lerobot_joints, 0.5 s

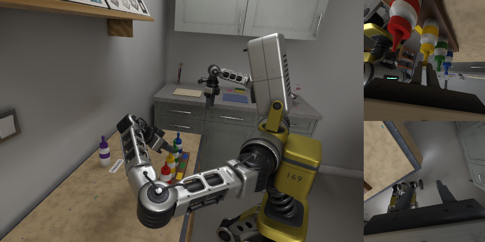R joints 128 59 -109 93 -70 103 -150, 432 -329 1067, 0 0 -100, 5 -100 0, 60. L joints 88 63 -73 101 -39 90 -71, 367 178 1046, -33 -70 -63, 90 -43 1, 12. Torso joints 353. Base. Camera -21 774 1481, 46 -79 -40, -85 -52 6
{"right_j1.pos": 128.2, "right_j2.pos": 58.8, "right_j3.pos": -109.5, "right_j4.pos": 93.1, "right_j5.pos": -69.8, "right_j6.pos": 102.7, "right_j7.pos": -149.9, "right_grip.pos": 54, "left_j1.pos": 87.7, "left_j2.pos": 62.8, "left_j3.pos": -73.3, "left_j4.pos": 100.5, "left_j5.pos": -39.3, "left_j6.pos": 89.9, "left_j7.pos": -71.5, "left_grip.pos": 11, "t1.pos": 352.5, "forward.pos": 0.0, "left.pos": 0.0, "turn_left.pos": 0.0}

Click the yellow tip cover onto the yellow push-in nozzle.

{"right_j1.pos": 128.0, "right_j2.pos": 58.5, "right_j3.pos": -109.5, "right_j4.pos": 92.7, "right_j5.pos": -69.8, "right_j6.pos": 102.7, "right_j7.pos": -150.0, "right_grip.pos": 54, "left_j1.pos": 85.1, "left_j2.pos": 63.1, "left_j3.pos": -74.1, "left_j4.pos": 101.1, "left_j5.pos": -41.0, "left_j6.pos": 88.4, "left_j7.pos": -73.5, "left_grip.pos": 0, "t1.pos": 352.0, "forward.pos": 0.0, "left.pos": 0.0, "turn_left.pos": 0.0}
